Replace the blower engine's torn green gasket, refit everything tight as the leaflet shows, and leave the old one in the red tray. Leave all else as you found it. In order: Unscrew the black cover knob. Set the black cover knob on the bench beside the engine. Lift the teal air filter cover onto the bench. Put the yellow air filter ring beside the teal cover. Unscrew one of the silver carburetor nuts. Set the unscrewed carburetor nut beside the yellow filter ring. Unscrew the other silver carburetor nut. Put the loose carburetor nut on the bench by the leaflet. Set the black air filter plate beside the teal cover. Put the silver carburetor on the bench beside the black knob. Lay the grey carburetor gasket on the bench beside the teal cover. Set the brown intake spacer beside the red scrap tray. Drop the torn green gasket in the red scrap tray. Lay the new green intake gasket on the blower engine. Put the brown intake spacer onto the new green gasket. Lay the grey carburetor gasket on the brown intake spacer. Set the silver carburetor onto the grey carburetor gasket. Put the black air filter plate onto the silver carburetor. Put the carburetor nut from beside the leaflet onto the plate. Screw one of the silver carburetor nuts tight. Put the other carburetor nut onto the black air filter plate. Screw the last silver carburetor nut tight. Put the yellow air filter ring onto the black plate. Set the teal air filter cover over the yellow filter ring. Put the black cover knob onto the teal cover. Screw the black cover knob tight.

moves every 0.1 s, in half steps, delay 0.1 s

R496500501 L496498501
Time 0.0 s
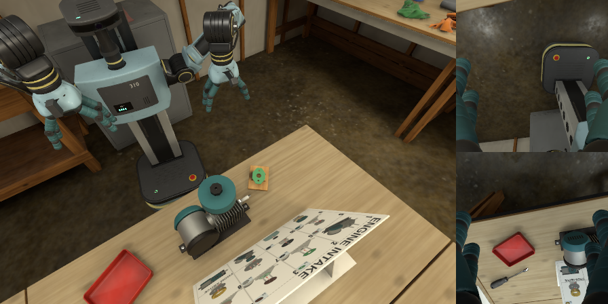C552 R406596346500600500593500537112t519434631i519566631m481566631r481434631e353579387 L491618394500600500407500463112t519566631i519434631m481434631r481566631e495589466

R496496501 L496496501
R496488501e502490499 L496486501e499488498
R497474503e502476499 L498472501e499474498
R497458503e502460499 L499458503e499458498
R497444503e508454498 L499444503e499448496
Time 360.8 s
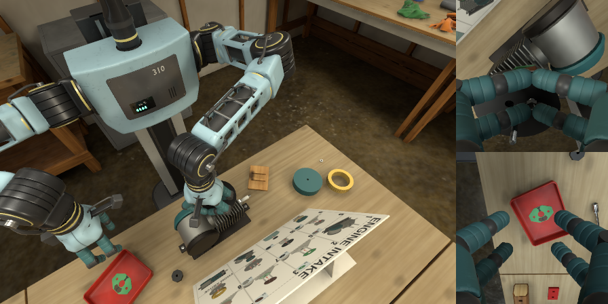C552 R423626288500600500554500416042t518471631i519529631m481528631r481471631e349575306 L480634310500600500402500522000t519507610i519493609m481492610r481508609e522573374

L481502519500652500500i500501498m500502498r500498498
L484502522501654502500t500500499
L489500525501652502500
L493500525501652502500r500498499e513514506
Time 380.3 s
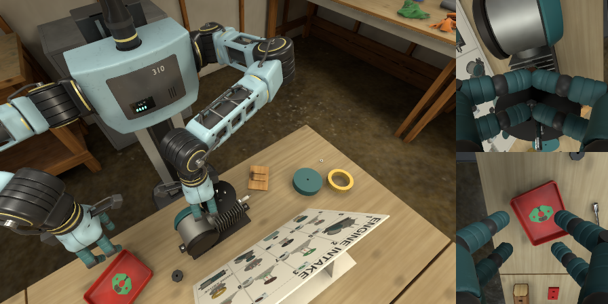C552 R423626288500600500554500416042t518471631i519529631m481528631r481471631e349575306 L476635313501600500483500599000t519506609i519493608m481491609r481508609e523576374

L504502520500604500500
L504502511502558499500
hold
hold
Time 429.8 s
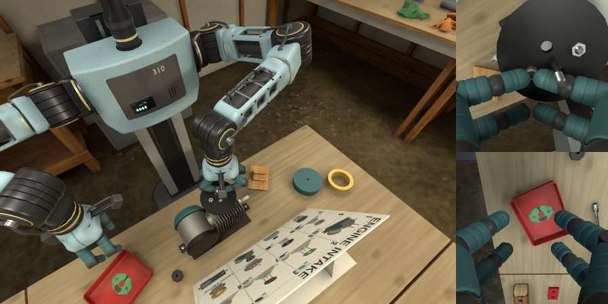C552 R423626288500600500554500416042t518471631i519529631m481528631r481471631e349575306 L489634324500600500400500492001t519508609i519491609m481491609r481508609e535573386

L517502501500594500500t500494495i500510493m500508494r500491493
L522502497501630502500t500489489i500519483m500516484r500483483e508516504
L523500493501646502500t500483483i500525474m500522474r500478473e504514501
L522500489500652500500m500521476r500479475e501514497
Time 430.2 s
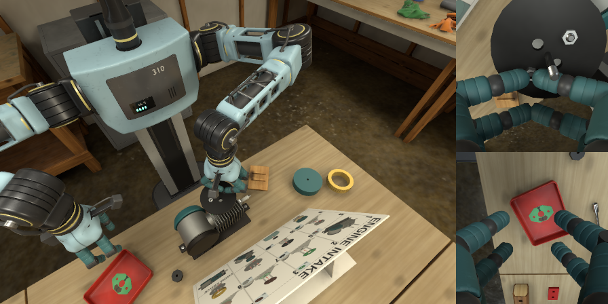C552 R423626288500600500554500416042t518471631i519529631m481528631r481471631e349575306 L491634324500600500405500532001t519508609i519490609m481494608r481505608e536575386

L518502484500652500500m500520478r500480477e498516492
L513502481500652500500e494516487
L510502478500652500500e491514484
L503502478500652500500e491516484
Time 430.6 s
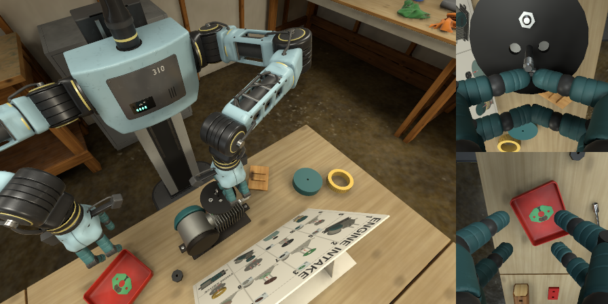C552 R423626288500600500554500416042t518471631i519529631m481528631r481471631e349575306 L493634322500600500462500593001t519508609i519491609m481495607r481504607e536577386

L499502477498644501500e488512483
L497502484498604501500
L499502492500558500500
hold
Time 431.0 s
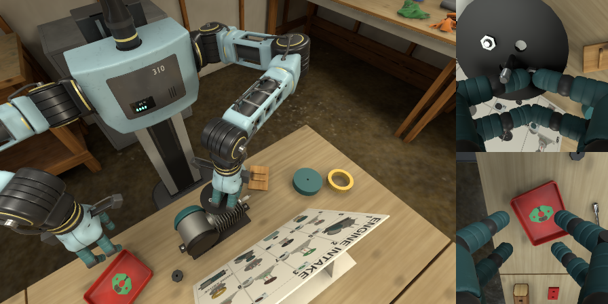C552 R423626288500600500554500416042t518471631i519529631m481528631r481471631e349575306 L494634318500600500540500592001t519508609i519491609m481495607r481504607e534579383

hold
hold
hold
Lt500490492i500515488m500512490r500488489
L503502501500490500500t500501500i500501500m500499500r500499500
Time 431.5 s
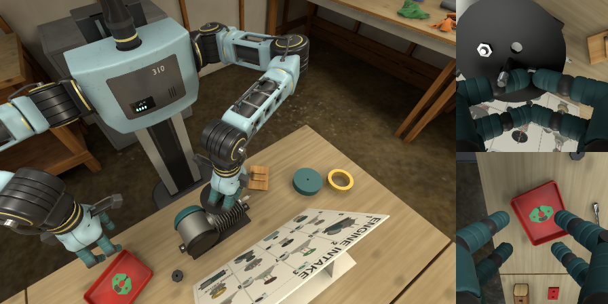C552 R423626288500600500554500416042t518471631i519529631m481528631r481471631e349575306 L493634318500600500549500587001t519508609i519491609m481495607r481504607e534579383

L504502507500450500500t500502500i500498500m500498500r500502500
L505502515499404498500t500504500i500496500m500497499r500503499
L501500523499368498500e512490517
L498500528499352498500i500499500m500499499e509486514
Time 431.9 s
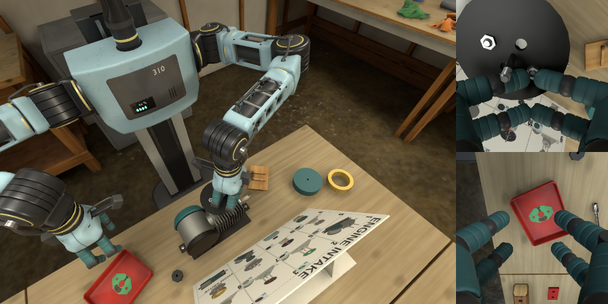C552 R423626288500600500554500416042t518471631i519529631m481528631r481471631e349575306 L494634318500600500529500596004t519510609i519490609m481492608r481506608e534579384

L494498527500348500500r500501500e509484516
L489498525500348500500e506486511
L486498521500348500500m500498501r500503501e502486508
L483498518500348500500e499486503
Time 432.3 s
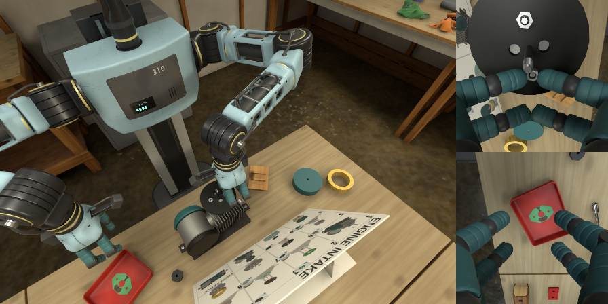C552 R423626288500600500554500416042t518471631i519529631m481528631r481471631e349575306 L493634322500600500448500586007t519512609i519488609m481491607r481508607e536577386

L479498513500348500500m500498502r500503501e492484496
L478500509500356500500r500502501e492486494
L483498507500394500500m500499501
L491500505
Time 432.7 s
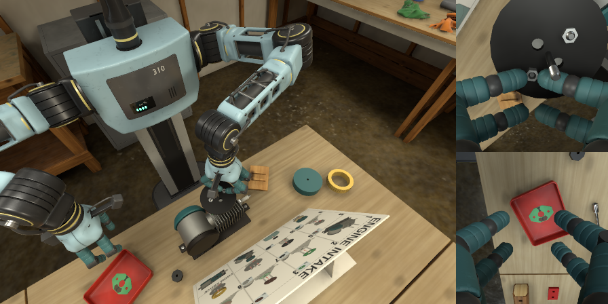C552 R423626288500600500554500416042t518471631i519529631m481528631r481471631e349575306 L490634324500600500402500517007t519512609i519489609m481489608r481511608e535574386

hold
hold
Lt500499500
L501498502500500500500
